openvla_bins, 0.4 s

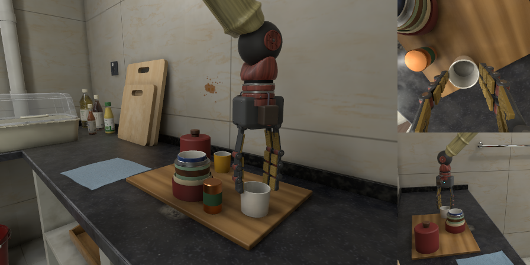R 121 103 494, 2 98 19, 95 -7 30, 62. Camera 281, -1 -98 -19

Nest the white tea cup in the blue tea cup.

125 103 125 129 130 128 112
